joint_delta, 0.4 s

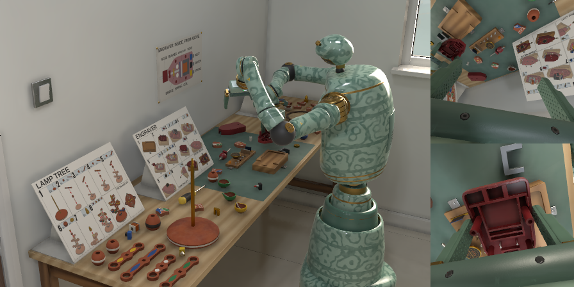R joints 100 23 -94 116 119 -104 53, 402 -47 125, 0 0 -100, -96 29 0, 84. L joints 86 66 -31 107 159 -135 37, 456 319 375, 24 -43 -87, 87 49 -1, 110. Torso joints 247. Base. Camera -139 2398 1079, 30 -88 -38, -95 -32 1

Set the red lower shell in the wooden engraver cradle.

R425396487453419508480497 L501500500500501500500500 B500500500
